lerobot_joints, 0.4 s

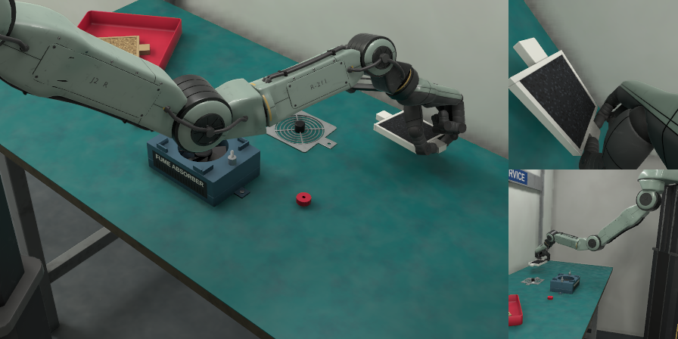R joints 48 43 55 -22 -56 -13, 543 -638 75, -32 -38 -87, 77 -64 0, 8, tips 23 38 128, 24 74 130, 8 54 75, -14 52 67. Torso joints 695. Base. Camera -693 -530 992, 76 16 -63, 21 -98 1
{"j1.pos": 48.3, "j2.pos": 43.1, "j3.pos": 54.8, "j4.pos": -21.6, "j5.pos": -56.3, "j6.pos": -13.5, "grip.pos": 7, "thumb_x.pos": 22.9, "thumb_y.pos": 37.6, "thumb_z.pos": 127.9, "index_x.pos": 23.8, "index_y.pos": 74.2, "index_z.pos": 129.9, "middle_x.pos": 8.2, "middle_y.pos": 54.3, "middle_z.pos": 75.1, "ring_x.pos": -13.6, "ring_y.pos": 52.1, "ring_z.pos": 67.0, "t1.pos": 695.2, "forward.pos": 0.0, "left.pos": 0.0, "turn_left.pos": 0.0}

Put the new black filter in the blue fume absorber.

{"j1.pos": 48.3, "j2.pos": 42.2, "j3.pos": 58.0, "j4.pos": -20.3, "j5.pos": -58.2, "j6.pos": -15.6, "grip.pos": 0, "thumb_x.pos": 24.8, "thumb_y.pos": 57.2, "thumb_z.pos": 118.8, "index_x.pos": 27.7, "index_y.pos": 54.2, "index_z.pos": 119.9, "middle_x.pos": 8.2, "middle_y.pos": 53.8, "middle_z.pos": 75.1, "ring_x.pos": -13.6, "ring_y.pos": 51.6, "ring_z.pos": 67.0, "t1.pos": 695.2, "forward.pos": 0.3, "left.pos": 0.0, "turn_left.pos": 0.0}
